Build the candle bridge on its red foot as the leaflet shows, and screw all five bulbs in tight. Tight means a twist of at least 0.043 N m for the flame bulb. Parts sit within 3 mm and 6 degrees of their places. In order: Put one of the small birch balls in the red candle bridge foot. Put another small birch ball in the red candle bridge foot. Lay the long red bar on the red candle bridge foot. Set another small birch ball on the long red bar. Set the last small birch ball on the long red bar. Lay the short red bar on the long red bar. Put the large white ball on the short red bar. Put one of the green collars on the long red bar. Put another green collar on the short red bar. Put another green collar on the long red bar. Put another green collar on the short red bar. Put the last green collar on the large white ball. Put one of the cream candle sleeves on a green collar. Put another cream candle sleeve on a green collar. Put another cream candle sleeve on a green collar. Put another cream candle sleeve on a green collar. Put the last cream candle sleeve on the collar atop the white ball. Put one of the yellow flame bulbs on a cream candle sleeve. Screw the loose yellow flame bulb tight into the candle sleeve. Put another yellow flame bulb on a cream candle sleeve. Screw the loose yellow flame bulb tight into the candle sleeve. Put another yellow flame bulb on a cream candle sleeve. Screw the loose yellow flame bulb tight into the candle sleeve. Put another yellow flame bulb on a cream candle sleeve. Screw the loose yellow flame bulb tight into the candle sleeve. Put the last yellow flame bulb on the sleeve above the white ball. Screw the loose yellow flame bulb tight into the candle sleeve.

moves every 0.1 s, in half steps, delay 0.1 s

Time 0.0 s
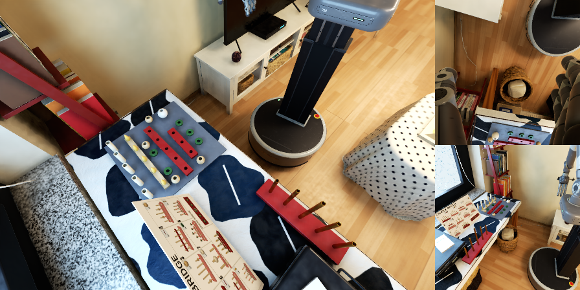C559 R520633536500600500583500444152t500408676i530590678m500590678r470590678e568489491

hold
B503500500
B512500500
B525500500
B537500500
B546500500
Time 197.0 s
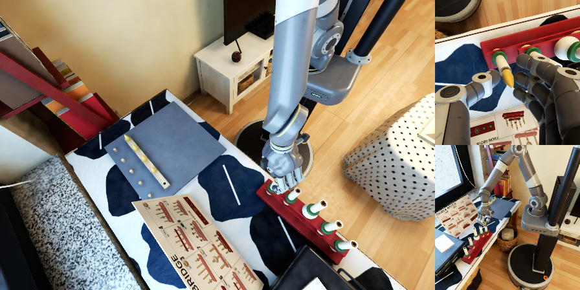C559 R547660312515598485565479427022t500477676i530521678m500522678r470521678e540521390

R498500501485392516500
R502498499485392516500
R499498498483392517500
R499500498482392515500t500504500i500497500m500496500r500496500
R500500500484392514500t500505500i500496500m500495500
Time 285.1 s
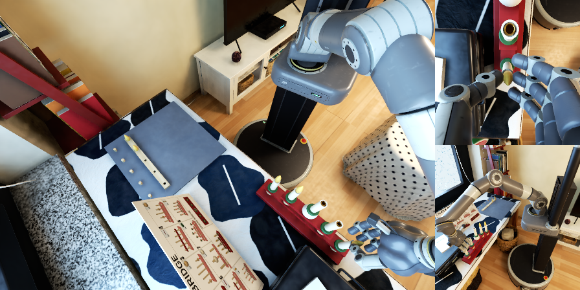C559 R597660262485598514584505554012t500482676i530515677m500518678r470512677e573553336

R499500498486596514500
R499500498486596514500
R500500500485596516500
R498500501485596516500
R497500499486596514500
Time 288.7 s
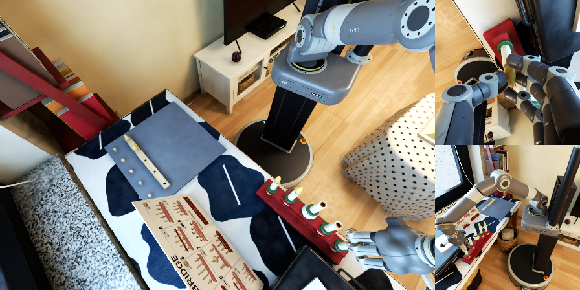C559 R598660263485598515404490473011t500486675i530507675m500521680r470505674e595548339

R499502496500500500500t500497499i500504500m500503499r500504500
Rt500497499i500505500m500504499r500505500
R497502499t500490500i500513502m500506499r500514502
Rt500488501i500513503m500503499r500515503
Ri500510502m500501499r500512503
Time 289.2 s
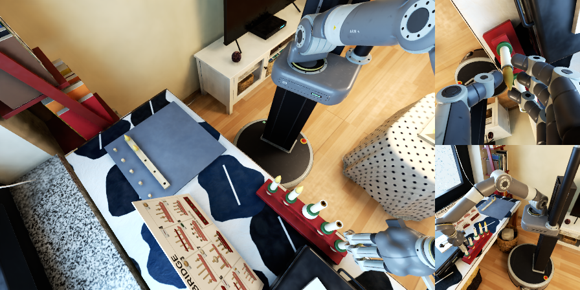C559 R598660262485598515404490473026t500477675i530519676m500526679r470517676e595548339

R500500500500492500500t500496501i500506502r500507502
R498500501506458493500i500503501m500499500
R498498501512422487500
R498500501514412486500i500501500r500501500
R498500501512414487500t500504500i500496500m500496500r500496500
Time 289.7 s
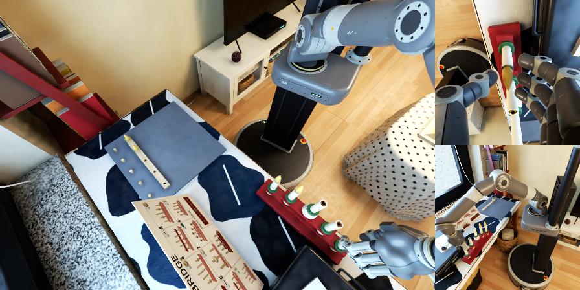C559 R597660262485598515428499431030t500472676i530524678m500525678r470524678e591548339

R500500500512416487500t500505500i500495500m500494500
R498498501511422490500t500505500i500495500r500495500
R500500500508450493500t500505500i500495500m500494500r500495500
R500500500503480497500t500505500i500495500m500494500r500495500
Rt500505500i500495500m500494500r500495500
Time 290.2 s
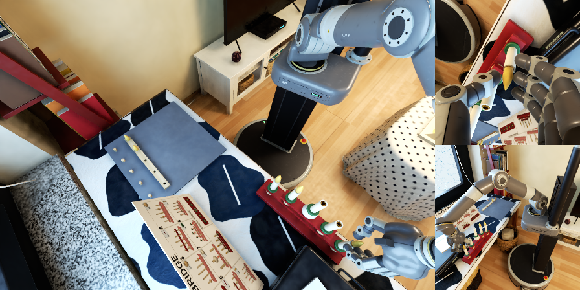C559 R597660262485598514476510403014t500480676i530516678m500517679r470517678e587548338

Rt500505500i500495500m500500499r500495500
R501500502t500502499i500500499m500498499r500500499
Rt500504498i500500499m500495498r500500499
Rt500506497i500499499m500493498r500499499
R501500502t500511495i500495498m500490497r500496498
Rt500516492i500492497m500488495r500493497
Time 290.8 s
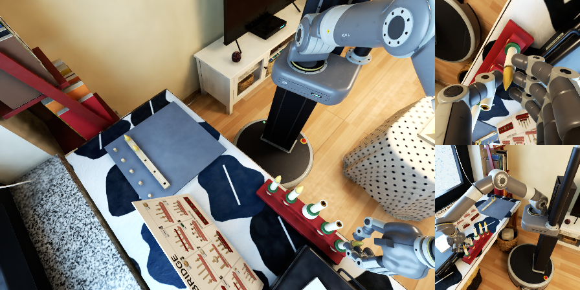C559 R597660262485598514476510403012t500482675i530513677m500518678r470513677e587548338

R501498504500502500500t500516493r500494498
R501498504500506500500m500486495r500496499
R501498502497520503500m500485495
R502498499496536506500i500499500m500483495
R502498499492552507500i500499500r500499500e506502500
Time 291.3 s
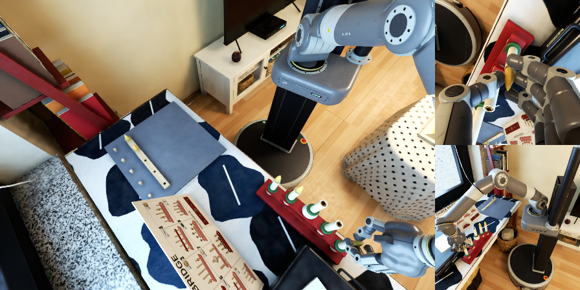C559 R598660262485598514456506410011t500485674i530506674m500519679r470507674e589548339

R502500499491566510500
R500500500489572510500
R500500500489574510500t500513495i500499500m500482493r500499500
R501500497489576510500
R500500496489570510500
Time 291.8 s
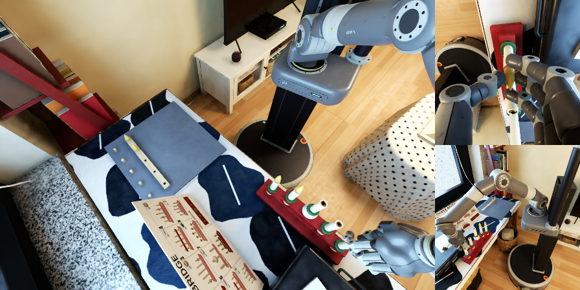C559 R598660263485598515412494453010t500486674i530505674m500519679r470506674e593548339

R500500496494542507500
R500500496499514503500m500481493
hold
hold
R499500496498502501500t500506498m500490497
R497500497t500499500m500499500
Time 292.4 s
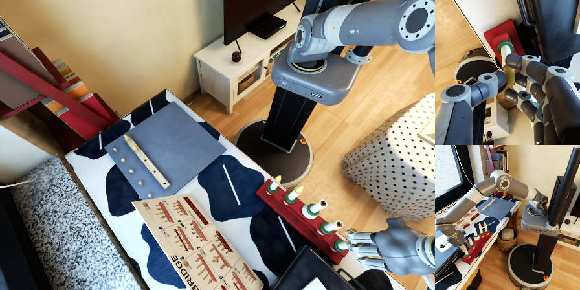C559 R598660262485598515405490472010t500486674i530505674m500520679r470506674e595548339

Rt500499500i500502500m500501500r500502500
R497502497500500500500t500498499i500503500m500503499r500503500
Rt500497499i500505500m500504499r500505500
Rt500492500i500512501m500507499r500512501
Rt500488502i500514503m500504500r500514503
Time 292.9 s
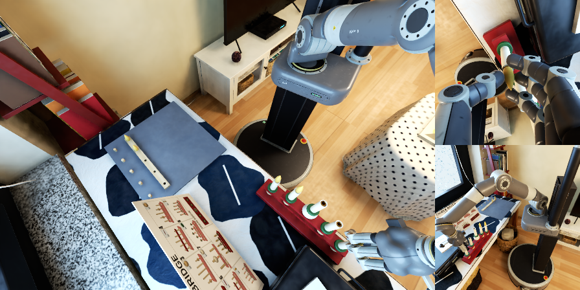C559 R598660262485598515404489473018t500482674i530509674m500523679r470509674e595548339

Ri500512503m500501500r500512503
R498490501t500495501i500508502r500507502
R493446505497506499500t500499500m500499499r500504501
R483402511495512498500i500503501
R458390524497514497500
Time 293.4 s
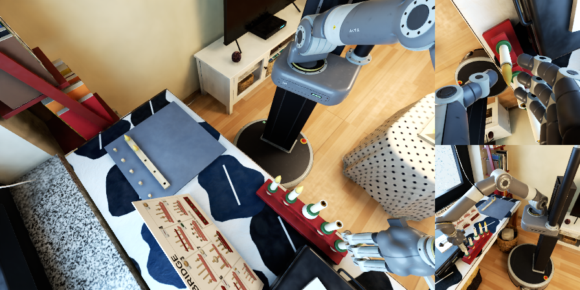C559 R597652262486598513404489476029t500472676i530523677m500525678r470524678e593542344

R435408537497514497500
R412440545497512497500
R397470555497512497500
R389498558497514499500
R388516556497514499500
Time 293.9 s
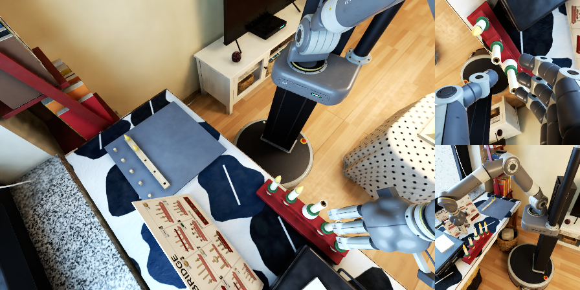C559 R571635276490599510401491490029t500473676i530525678m500525678r470524678e583527359

R393522556497514499500
R393524556497514499500
R391524557496512500500
R391524557495512498500
R391524557495514498500
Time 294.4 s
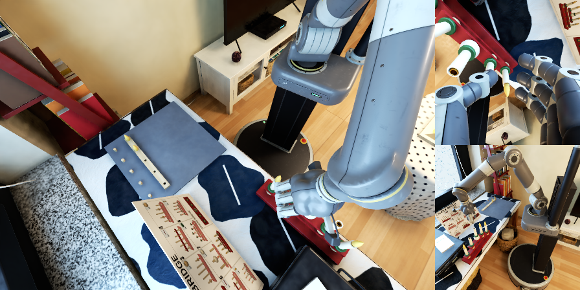C559 R544642290493599508400493501029t500473676i530525678m500525678r470524678e572522366

R391524557496514500500
R393524556496514500500
R393524556496514500500
R391526557496512500500
R391524557494512502500e447506513
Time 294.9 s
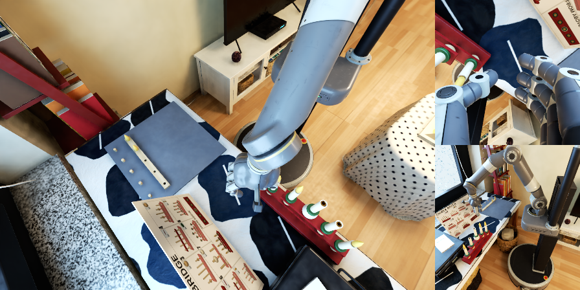C559 R514649305496600504401495515029t500473676i530525678m500525678r470524678e560522370

R393524556494514502500
R394524558494514500500
R393526556496514500500
R391526557496514500500
R391524557494512502500
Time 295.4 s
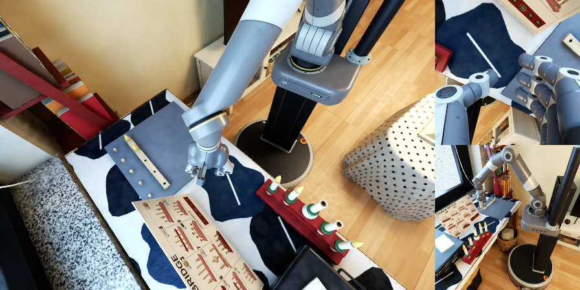C559 R481656322496600500404497529029t500473676i530525678m500525678r470524678e544527372

R393524556494512502500
R393524556494514502500
R393526556494514502500
R393524556494514502500
R393524556494514502500
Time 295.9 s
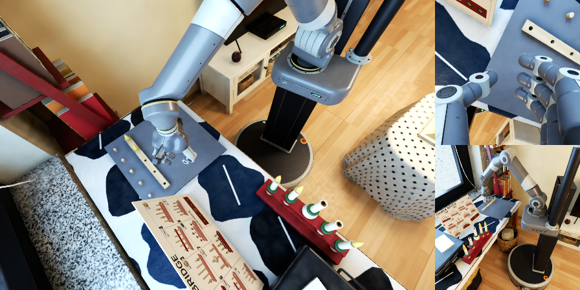C559 R454663336496600496408497540029t500473676i530525678m500525678r470524678e527537376

R393526556494514502500
R393526556494512502500
R393526556494512502500
R393526556494514502500
R393530556495514504500
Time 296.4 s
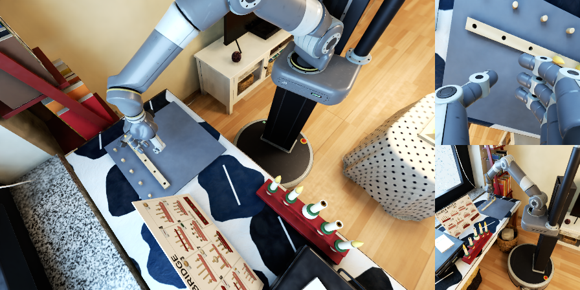C559 R424670352495600492414499551029t500473676i530525678m500525678r470524678e508553383

R396534553495514504500
R414540544495512504500
R436542534495510504500
R466526517
R491508503
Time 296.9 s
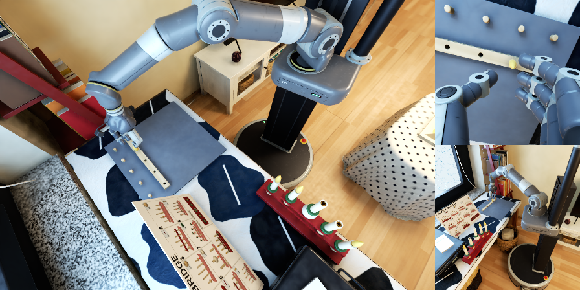C559 R400680365492599489420501561029t500473676i530525678m500525678r470524678e495573389

hold
R501498497
R499502498
R500518496
R502534493
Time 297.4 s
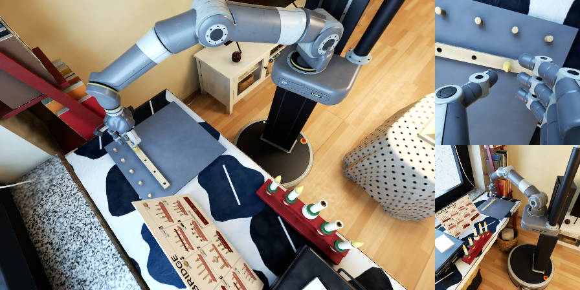C559 R400681364491599489420500561029t500473676i530525678m500525678r470524678e495574389

R500546496
R499552498
R500544500
R502532499t500503500i500496500m500496500r500497500
R500516500t500504500i500495500r500496500
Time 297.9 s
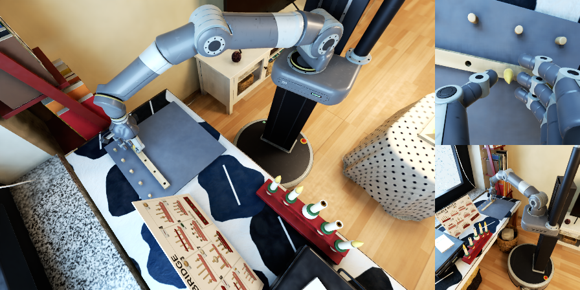C559 R400693363491599489420500561029t500473676i530525678m500525678r470524678e493581389

Rt500504500i500495500m500495500r500496500
R500502500t500504500i500495500m500495500r500496500
Rt500504500i500495500m500495500r500496500
Rt500504500i500495500m500495500r500496500
Rt500504500i500495500m500495500r500496500
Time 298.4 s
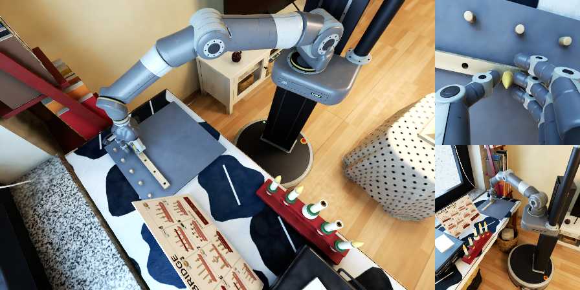C559 R400695363491599489420500561015t500479676i530516678m500518678r470518678e493582389

Rt500499500m500501500r500496500
R500498500t500501500i500499500m500499499r500501500
R500496500t500502499i500499499m500497499r500501500
R500486500
R500474500t500503499
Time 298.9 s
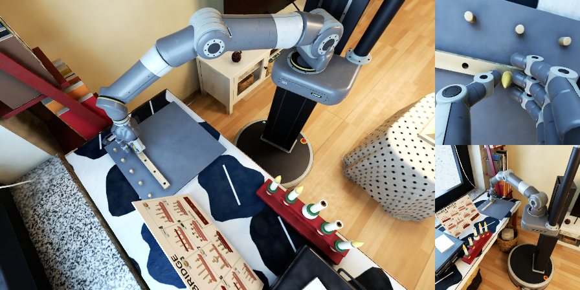C559 R400694363491599489420500561015t500480676i530513678m500517678r470516678e494581389

R502454499r500499500
R508436497500494500500
R538428482502466499500
R572432465502436499500
R596444454500424500500e538408510
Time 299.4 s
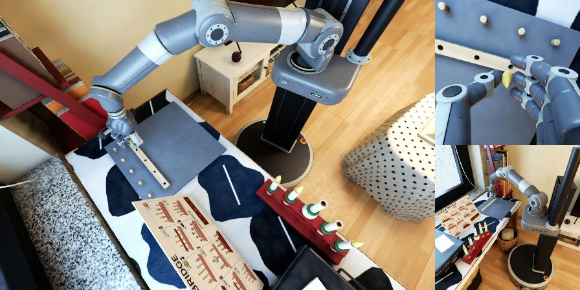C559 R409677359493599487408499539014t500480675i530512677m500517679r470515678e499564389

R605458451501422497500e538420511
R607468448501420497500
R608472445501420497500
R610472447501422497500
R610472447501422497500
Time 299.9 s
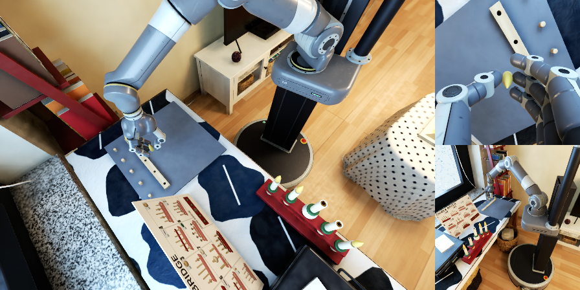C559 R435668347502599486404499473014t500480675i530512677m500518679r470515678e510545391

R610472445501420497500
R610474445501420497500
R610474445501422497500
R610472445502422499500
R610472445502420499500
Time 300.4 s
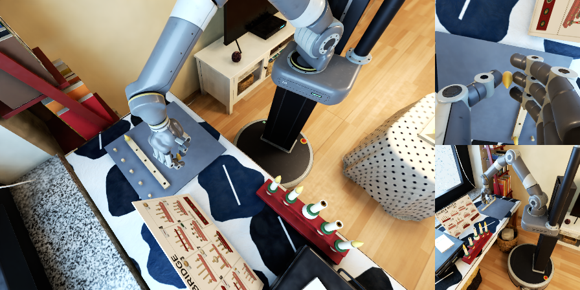C559 R466661332511599492448499414014t500480675i530512677m500518679r470515678e521534389

R610474447501422497500
R610474445501422497500
R608472445502422499500
R610472445502424499500
R610474445501424497500
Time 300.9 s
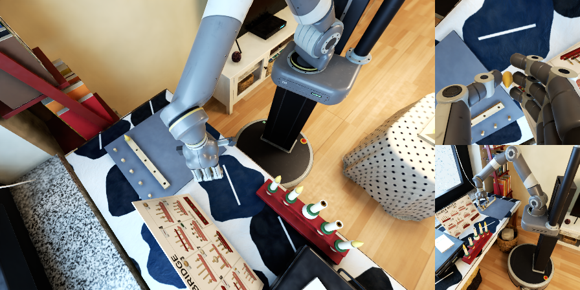C559 R496653317512599503522500402014t500480675i530512677m500518679r470515678e532528384

R608474447501422497500
R610472447502422499500e528494479
R612472446500424500500
R610472447500424500500
R608472447502422499500
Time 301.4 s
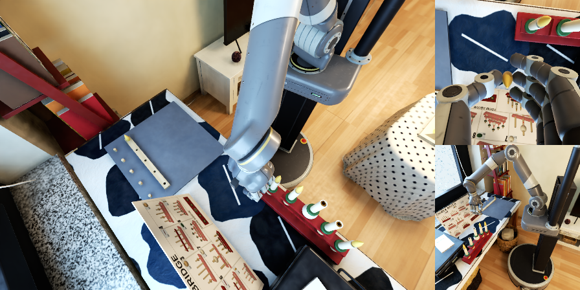C559 R530644301506599512587501450014t500480675i530512677m500518679r470515678e540526377

R610474447502422499500
R610474447500424500500t500501500m500496498
R610474447500424500500
R610474447502424499500
R610478447499424498500
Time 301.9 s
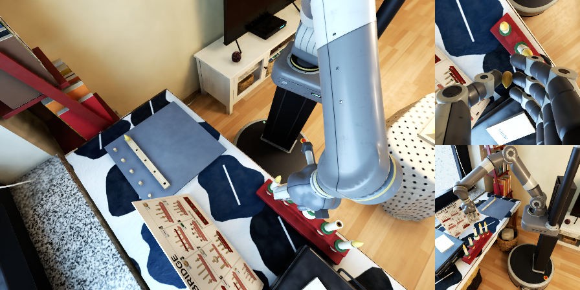C559 R560637287496599514597501523014t500480676i530512677m500517678r470515678e550528366

R610488447499424498500
R607498450500424500500
R587524459500432500500
R558544472500446500500
R526532488497470499500
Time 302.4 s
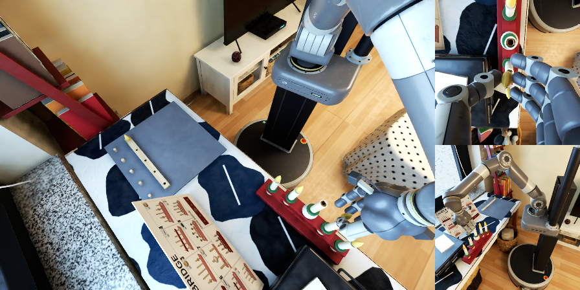C559 R584639275489599510566500575014t500480676i530512677m500517678r470515678e558536353

R506510498497490499500
hold
hold
R494510500t500503499e489506500
R488518502499502498500m500496499e484508497
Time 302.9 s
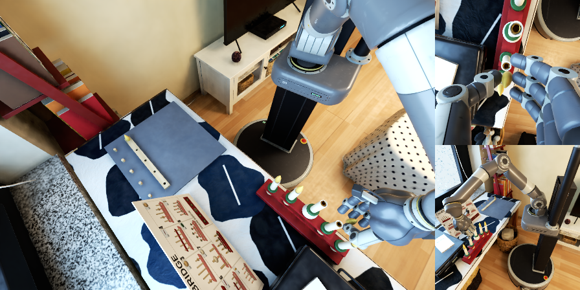C559 R586642274488599508559500581014t500480676i530512677m500517678r470515678e557537352

R490518502t500504499i500499500e490506497
R496514501e497504497
R501518502t500503499e498506494
R500520500m500495498r500499499e497508492
R500518500e498508494
